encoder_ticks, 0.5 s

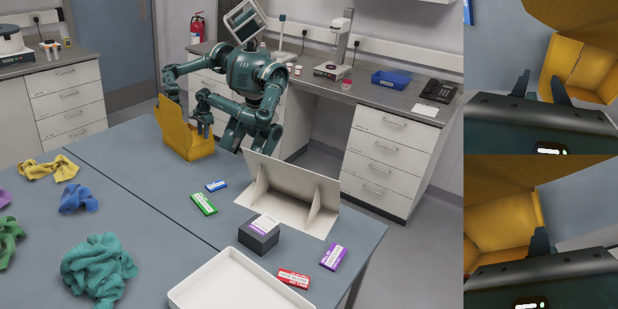R joints 69 33 -77 100 73 -95 64, 450 -120 92, -1 -1 -100, 1 -100 1, 0. L joints 70 36 -68 104 76 -103 64, 446 142 147, 0 0 -100, 0 -100 0, 42. Torso joints 401. Base. Camera 1399 1440 1028, -56 -64 -53, -76 64 4
2835,2420,1172,3181,2882,970,2776,0,2840,2456,1274,3233,2911,875,2772,42,401,0,0,2048

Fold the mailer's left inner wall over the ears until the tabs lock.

2828,2419,1167,3174,2876,979,2771,0,2829,2405,1256,3207,2886,888,2796,75,401,0,0,2048
